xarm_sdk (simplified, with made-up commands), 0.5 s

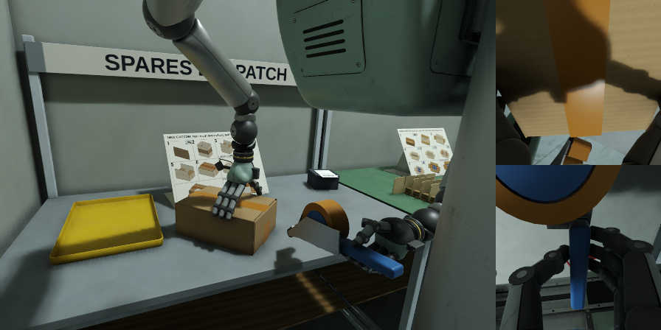R 147 -108 939, 5 100 -7, 0 -7 -100, 16, tips 0 -17 144, 23 19 147, 0 17 146, -23 15 146. L 492 -11 916, 1 -1 -100, 47 -88 1, 126, tips 0 102 125, 23 -100 130, 0 -99 131, -23 -97 132. Base. Camera -180 344 1247, 85 -47 -25, -47 -88 3
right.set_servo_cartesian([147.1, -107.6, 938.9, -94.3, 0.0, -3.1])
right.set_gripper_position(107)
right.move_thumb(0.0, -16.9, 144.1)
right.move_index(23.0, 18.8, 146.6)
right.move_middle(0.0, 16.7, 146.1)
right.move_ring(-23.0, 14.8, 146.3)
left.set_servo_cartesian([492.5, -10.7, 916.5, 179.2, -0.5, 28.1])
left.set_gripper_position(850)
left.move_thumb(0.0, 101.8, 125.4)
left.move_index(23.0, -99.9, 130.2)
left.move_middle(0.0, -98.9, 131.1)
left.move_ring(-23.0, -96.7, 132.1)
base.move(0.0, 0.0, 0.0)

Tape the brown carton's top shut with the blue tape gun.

right.set_servo_cartesian([147.2, -107.8, 939.6, -94.3, -0.6, -3.1])
right.set_gripper_position(9)
right.move_thumb(0.0, 10.0, 130.7)
right.move_index(23.0, -3.2, 137.6)
right.move_middle(0.0, 0.4, 139.2)
right.move_ring(-23.0, 2.7, 141.9)
left.set_servo_cartesian([485.6, 15.9, 912.0, 179.7, -0.6, -2.6])
left.move_thumb(0.0, 96.2, 130.0)
left.move_index(23.0, -96.5, 132.6)
left.move_middle(0.0, -98.6, 131.4)
left.move_ring(-23.0, -98.6, 130.5)
base.move(0.0, 0.1, 0.0)
